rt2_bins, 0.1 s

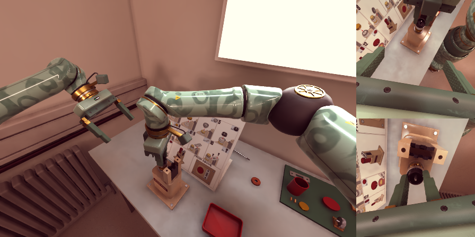R 453 67 168, 0 0 -100, -97 23 0, 27. L 505 209 261, -19 -62 -76, -96 29 0, 110. Base. Camera 172 3 543, 81 3 -59, 3 -100 0

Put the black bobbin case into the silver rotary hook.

0 128 128 127 128 128 128 255 128 128 128 128 128 128 0 128 128 128
